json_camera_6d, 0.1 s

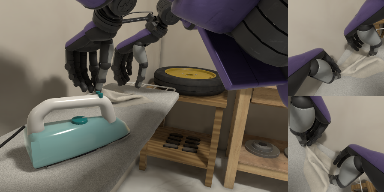R -63 -63 1068, -5 95 31, -88 -19 45, 56, tips 26 40 218, 36 123 220, 7 123 219, -22 124 213, -48 128 191. L -174 -40 896, -4 95 30, 71 24 -66, 0, tips 26 -72 218, 37 -94 221, 6 -88 220, -22 -88 213, -48 -92 191. Camera 1215, 5 -95 -30
{"right": {"position": [-0.063, -0.063, 1.068], "rotation": [-0.481, 0.248, -0.841, -0.875, -0.186, 0.446], "gripper": 0.056, "thumb": [0.026, 0.040, 0.218], "index": [0.036, 0.123, 0.220], "middle": [0.007, 0.123, 0.219], "ring": [-0.022, 0.124, 0.213], "little": [-0.048, 0.128, 0.191]}, "left": {"position": [-0.174, -0.040, 0.896], "rotation": [0.702, -0.186, 0.688, 0.711, 0.239, -0.661], "gripper": 0.000, "thumb": [0.026, -0.072, 0.218], "index": [0.037, -0.094, 0.221], "middle": [0.006, -0.088, 0.220], "ring": [-0.022, -0.088, 0.213], "little": [-0.048, -0.092, 0.191]}}

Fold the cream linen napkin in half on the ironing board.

{"right": {"position": [-0.065, -0.046, 1.072], "rotation": [-0.481, 0.248, -0.841, -0.875, -0.187, 0.446], "gripper": 0.056, "thumb": [0.026, 0.040, 0.218], "index": [0.037, 0.123, 0.220], "middle": [0.007, 0.124, 0.219], "ring": [-0.022, 0.124, 0.213], "little": [-0.048, 0.128, 0.191]}, "left": {"position": [-0.174, -0.040, 0.896], "rotation": [0.702, -0.186, 0.688, 0.711, 0.239, -0.661], "gripper": 0.000, "thumb": [0.029, -0.101, 0.207], "index": [0.035, -0.076, 0.213], "middle": [0.007, -0.080, 0.216], "ring": [-0.022, -0.089, 0.213], "little": [-0.048, -0.092, 0.191]}}
